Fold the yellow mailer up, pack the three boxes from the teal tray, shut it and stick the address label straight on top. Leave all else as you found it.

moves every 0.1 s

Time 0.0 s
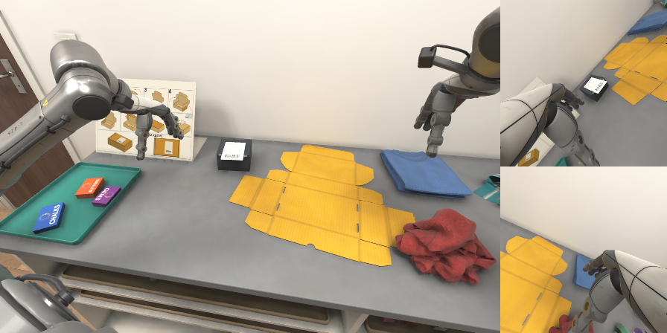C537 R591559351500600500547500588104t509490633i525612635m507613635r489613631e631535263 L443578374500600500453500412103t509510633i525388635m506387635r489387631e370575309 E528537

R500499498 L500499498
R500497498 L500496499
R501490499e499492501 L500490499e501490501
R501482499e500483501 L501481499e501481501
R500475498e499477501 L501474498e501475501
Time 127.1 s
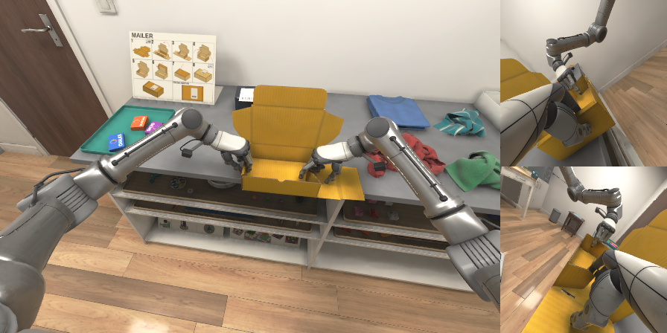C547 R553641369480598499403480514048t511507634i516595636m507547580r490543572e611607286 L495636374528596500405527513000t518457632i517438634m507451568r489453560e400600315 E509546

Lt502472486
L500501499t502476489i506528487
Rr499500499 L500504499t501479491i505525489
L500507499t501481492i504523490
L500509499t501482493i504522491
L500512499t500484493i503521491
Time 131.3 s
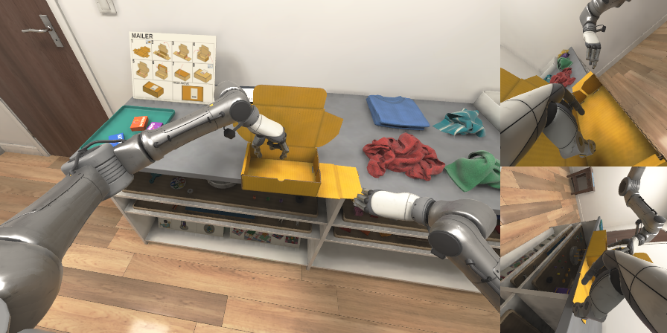C547 R588643345510568572402495518022t514523634i516576635m507547580r489543571e631618225 L517628380505599511401504510035t513485634i516413635m507453580r489456571e419590329 E509546

R505542493516497493500t500502500i500499500m500500501r500500501e483518470 L499545502501500500500
R502530497511498496500t500505500i500497500m500500501r501500500 L498540502
Rt499495501i499507501r500500501 L499532501
L499524500
R499499499 L499518500
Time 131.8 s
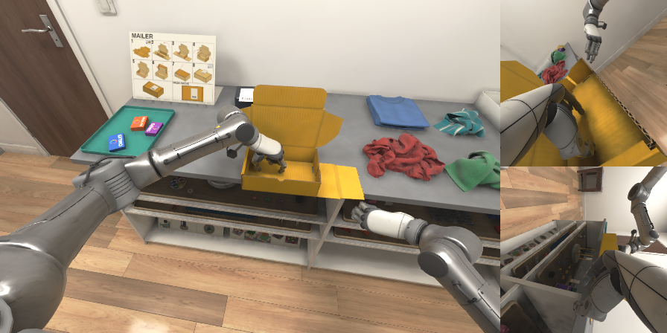C547 R589652344511558581401497515020t514525634i517576635m507547580r489543571e627622217 L517643381505599512401504510036t513486634i516413635m507453580r489456571e422598326 E509546

L498515500
L498515500
Lt500499501
hold
hold
Lt500500501i500501500
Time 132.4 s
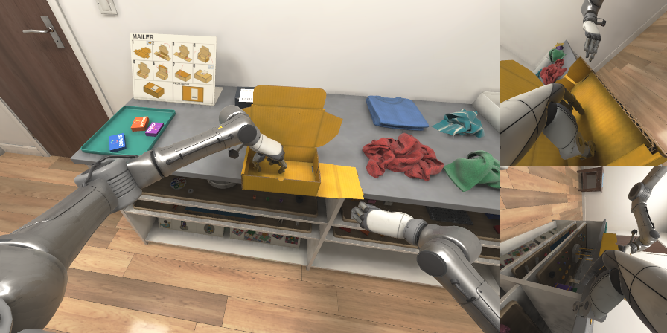C546 R589652345511558581401497515021t514524634i517577635m507547580r489543571e626622218 L517644382503599513401502510036t513486634i516413635m507453580r489456571e423598328 E509546

R499499502 Lt500495500i500506500m500500499
R498499503 Lt501490499i501511499m500500497r500500497
Lt501485498i501516498m500500496
R499500501 Lt501486499i501513499r500500497
Lt501489500i501504500m500500497r500500497
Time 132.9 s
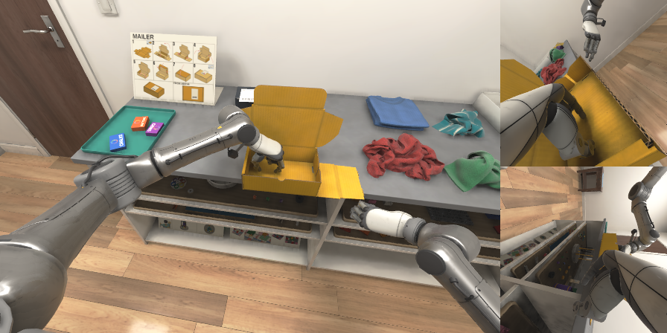C546 R589652346511558580401498515021t514524634i517577635m507547580r489543571e627622219 L517644382503599513400502510027t513483633i517426634m507453576r489456568e423598327 E509546

Lt500494501i500496501m500500497r500500497
R501500505 Lt500497501i500493501m500500497r500499497
R501500516 Lt500498501i499492501m500500497
R502496525 Lt500499501i499492501m500500499
R503489524500499500500 Li499493501m500500501r500500501
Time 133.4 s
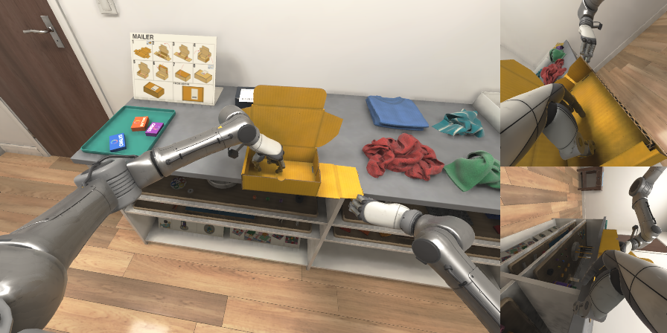C546 R589651353511558581401497515021t514524634i517577635m507547580r489543571e627622224 L517644382503599513401502510031t513484634i517421635m507453572r489455564e423598328 E509546

R502480517500497501500 Lm500500503r500500503
R500470509500496503500e514484514 Lt500499500i500494500m500500503r500501503
R496463506500494505500e516481513 Lm500500503r500501503
R492461506500491507500e517477515
R487464507499489508500i499499501 Lt500499501i500496501m500500502r500500502
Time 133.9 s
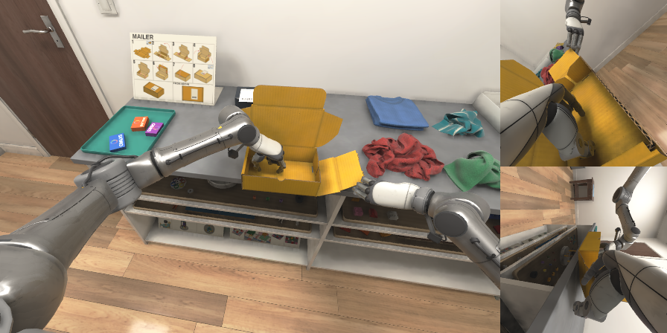C546 R588637356500558581401491506021t514524634i517577635m507547580r489543571e634614232 L517644382503599513401502510033t513485633i516418634m507453576r489456568e423598327 E509546

R483468508498487510500 Lm500500502
R479472509497486512500
R477476510495486513500i499501500
R476480511493487513500 Lr500500501
R475485511490488513500
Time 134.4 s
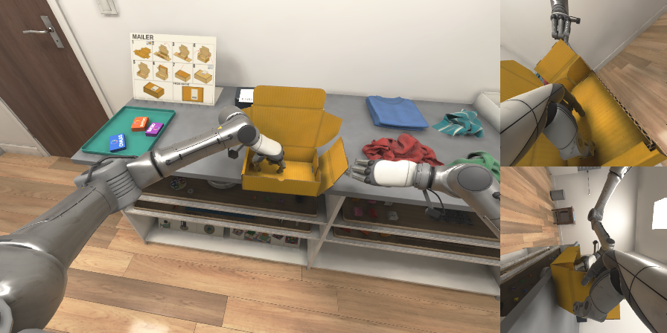C546 R575623361467561572406469483021t514524634i516576636m507547580r489543571e636608246 L517644382503599513401502510033t513485633i516418635m507453578r489456570e423598327 E509546

R474488511487490512500
R475491510484493509500
R477494510483496507500i499502499 Lm500500501
R478497510482498506500
R478499509481498505500
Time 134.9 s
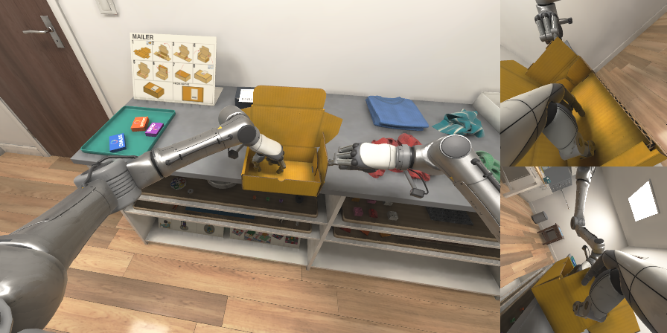C547 R564620364452571552414452486021t514524634i516576635m507547580r489543571e631606262 L517644382503599513401502510033t513485633i516418635m507453579r489456570e422598327 E509546

R480502508480499503500
R482507508480500502500i500502501
R483512507481501501500
R484517507484501500500
R487521508490501500500
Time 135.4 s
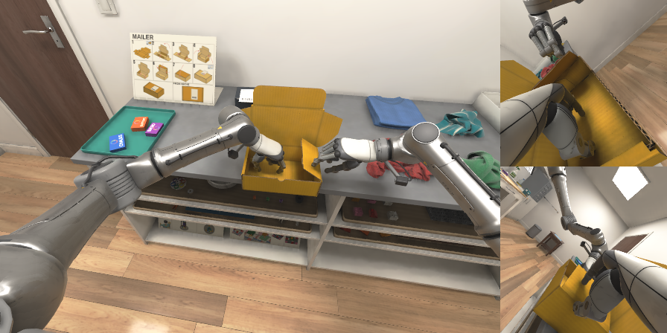C547 R554626367448582523416446504022t514524634i516577636m507547580r489543571e626603274 L517644382503599513401502510033t513485633i516418635m507453579r489456570e423598327 E509546

R490522507495501497500
R494520506498502491500e498496508
R496517504498503486500e504488508
R498513502498503482500i500499500
R500508501497503481500t500504500i501494499m500500499r500500499
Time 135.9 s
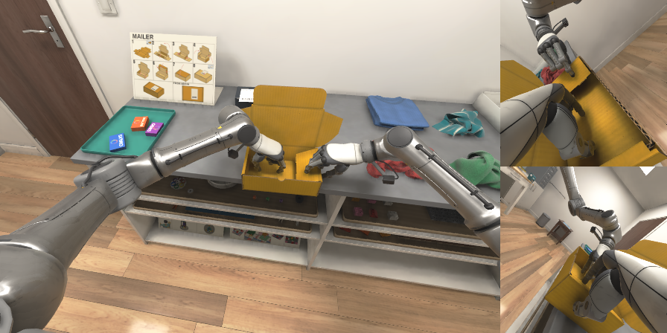C547 R553634369467592521407464509023t514524634i516580636m507547580r489543571e625600279 L517644382503599513401502510033t513485633i516418635m507453579r489456570e423598327 E509546

R501504500497503480500t500507499i501490498m500500497r500500497
R501502500498503483500t500506499m500500496
R501501501499502490500t499497500i500498500m500500501r500500501
Rt499495501
hold
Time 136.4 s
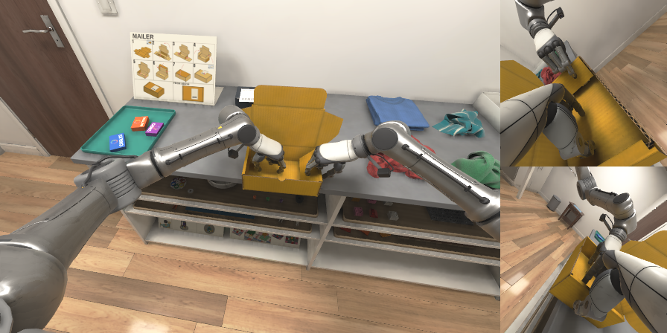C547 R554635369486597519402483513021t514526634i516579636m507547580r489543571e626594282 L517644382503599513401502510032t513484633i516417635m507453579r489456570e423598327 E509546

Rr500500501
R500501501500500497500t500502500
R498501501499501490500t501507499i501493499m500500499r500500499
R497501501499502484500t501507499i501491499m500500497r500500497
R496500501499502481500t500505499m500500496r500500497
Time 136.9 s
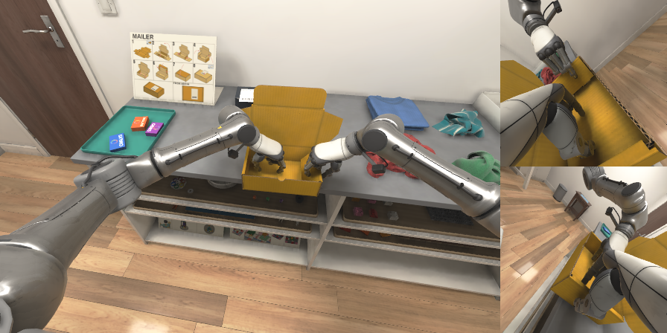C547 R554635369501598518401499515014t515531633i517576635m507547578r489543569e626591285 L517644382503599513401502510032t513484633i516417635m507453579r489456570e423598327 E509546

R496502501499501481500t500502499m500500496r500500497
R496505501499501482500t499495501i499500500m500500502r500500503
R497509501499502484500m500500502
R497513501499502488500r500500503
R498514501499501492500t500499500m500500503
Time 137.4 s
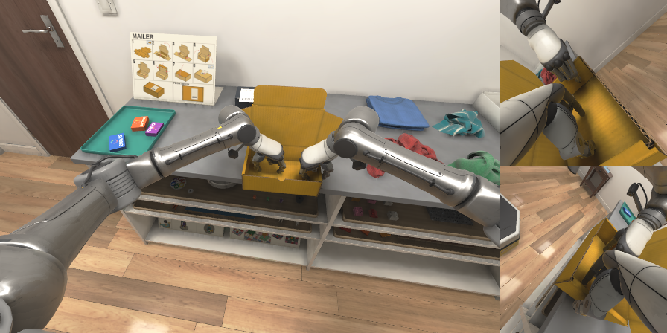C547 R553638369528595515405525517019t515527634i516576635m507547578r489543571e620587293 L517644382503599513401502510032t513484633i516417635m507453579r489456570e423598327 E509546

R500511501499500495500t500507499i501493499m500500502r500500499
R502507500500500498500t501508499i502492499m500500499r500500498
R504503500t500507499r500500497
R506503499500500501500t500503499i501493499
Rt500502499m500500499
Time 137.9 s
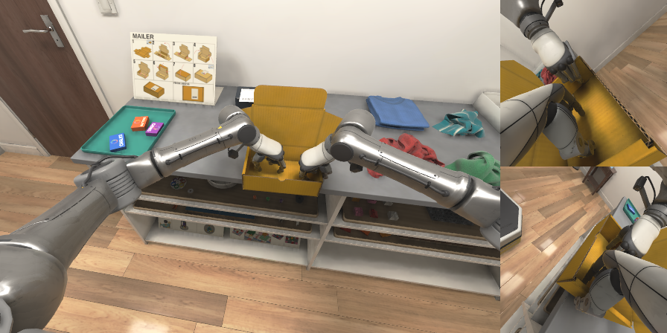C547 R554640369530594516405527517012t516534633i516576635m507547577r489543568e619588294 L517644382503599513401502510032t513484633i516417635m507453579r489456570e423598327 E509546

R504503500t499501500
Rt499500500
Rt499500500
Rt499501500
hold
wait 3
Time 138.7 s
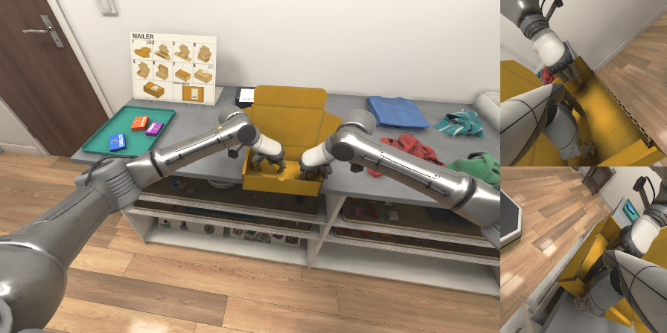C547 R554640369530594516405527517012t516534633i516576635m507547577r489543568e619588294 L517644382503599513401502510032t513484633i516417635m507453579r489456570e423598327 E509546

Rt499501499
Rt499501499
hold
Rt499501500
R504500500498500501500t499501500
R505492501496499506500t499501500
R507486501495499511500t499501500
R507486501495499514500t499501500
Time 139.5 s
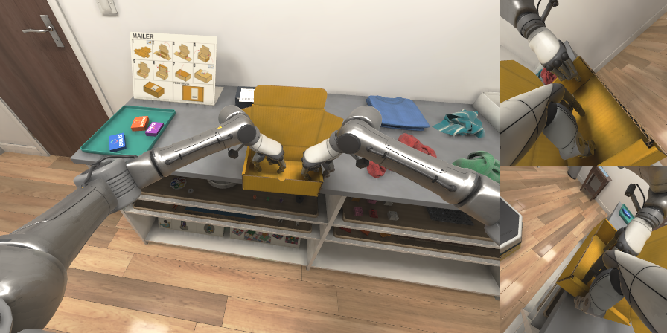C547 R554637369522597512403520515010t516534633i516574635m507547577r489543568e621586293 L517644382503599513401502510032t513484633i516417635m507453579r489456570e423598327 E509546

R506491501495499516500t500502500i501492499m500500499
R505496502495498517500t500502500
R504498502497499512500t500502500
Rt500502499i501492498
Rt500503499i501491498r500501499
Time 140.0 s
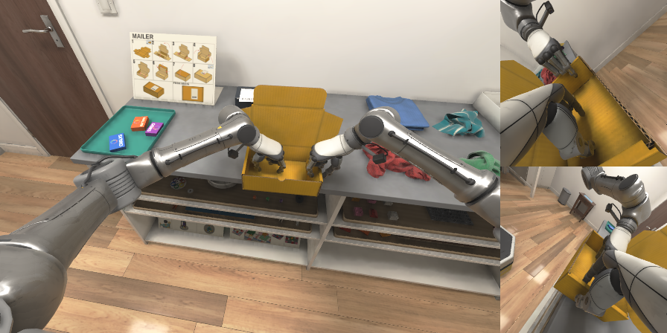C547 R555635369501600506401500513007t516537633i517573636m507547576r489543568e623588290 L517644382503599513401502510033t513484633i516417635m507453579r489456570e423598327 E509546

R500500500t500504499i501490498 L500500500500500500500
Rt500504499i501489497m500500499
Rt500505499i501489497r500500499
Rt500508498
Rt500509497i501490497m500501499r500500499
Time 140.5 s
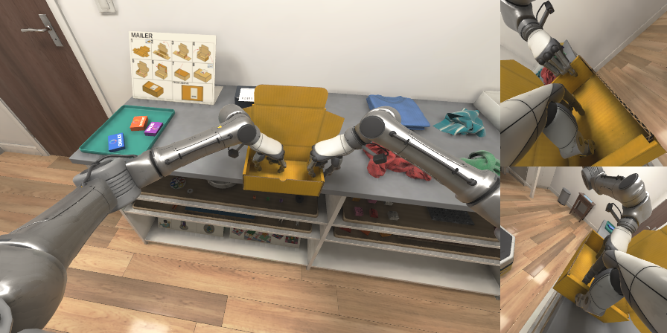C547 R555635368501600506401500513003t517538633i517569635m507547575r489544567e623587289 L517643381503599513401502510033t513484634i516415636m507453579r489456570e422598326 E509546

R500499499500500501500t501510497i502488497r500500499
R502499500500499508500t501511496i502487496m500500498r500500498
R504500501500498515500t500512496i502486496r500501498
R506502501500498519500t501514495i502485495m500500498 Lt500502500i500499500m500500501r500500501
R505503500501499518500t501514495i503484495r500501499
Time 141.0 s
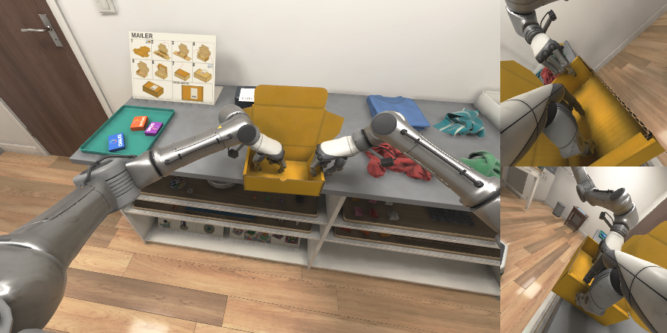C547 R556635368483598506402483511002t517540632i517568635m507547573r489545564e623591286 L517643381503599513401502510033t513483634i516415636m507453579r489456570e422598326 E509546

R502503499501500512500t501515495i503482494r500500499 L499501499i500499500
Rt501514495i503480493m500500499 Lt500503500
R499502499t501514495i503478492m500501498r500500499
Rt501515494i503477492r500501499
Rt501516494i503476491
Rt501517493 Lt499504501
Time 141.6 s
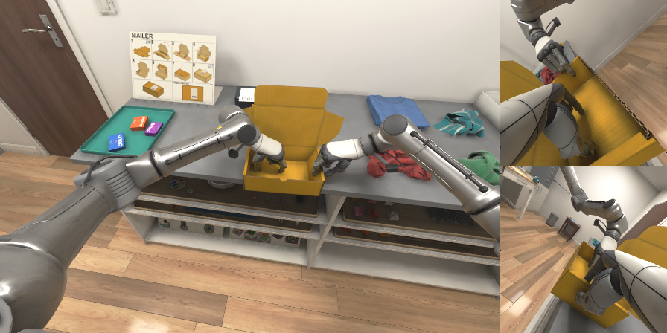C547 R556636368473596507405472511001t517542632i516569635m507548570r489546563e623594284 L517643381503599513401502510034t513484634i516414636m507453580r489456571e422598326 E509546

Rt501518493i505474490
Rt501519492i505473489
Rt501520492i505472489r500500499 Lt499504500
Rt501521491i503471488
Rt501522490i503470487m500500499
R498505498t502521491i500471487r500500499 Lt499505500
R499508498t501519492i496474488m500500498
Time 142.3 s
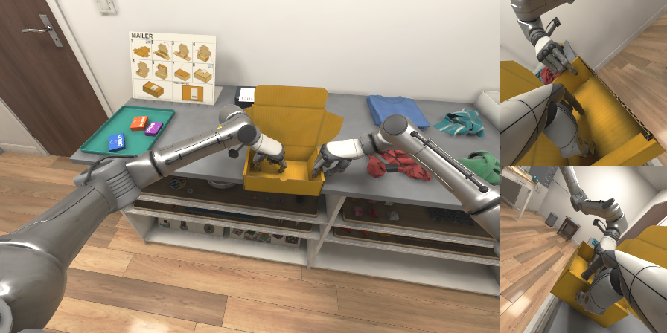C547 R556636368473596507405472511000t517542632i521569635m507548569r489546562e623595284 L517643381503599513401502510034t513484634i516414636m507453580r489456571e422598326 E509546

R499511499t502517493i500475490
R499513500t502516494i504477492
R499515500t501515494i504478492r500501499
R499518500t501514495
R499519500t500514495i503478492 Lt500502500
